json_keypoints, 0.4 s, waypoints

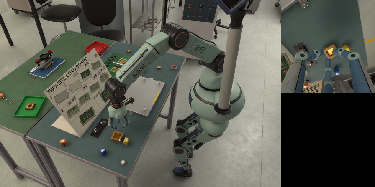R 419 424 80, 0 -1 -100, -41 91 -1, 27, tips 0 -22 146, 19 11 146, -18 11 147. Base. Camera 160 1122 987, 15 -71 -68, -98 -21 1
{"arm": {"points": [418.7, 425.2, 200.2, 428.4, 402.8, 80.4, 409.3, 445.8, 80.1], "thumb": [0.0, -21.6, 146.4], "index": [18.8, 11.1, 146.5], "middle": [-18.2, 10.6, 146.8]}, "base": [0.0, 0.0, 0.000]}

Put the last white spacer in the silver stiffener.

{"arm": {"points": [364.9, 568.2, 189.4, 374.6, 546.5, 69.5, 355.4, 589.6, 69.4], "thumb": [0.0, -21.0, 146.5], "index": [18.9, 11.2, 146.4], "middle": [-18.3, 10.8, 146.8]}}
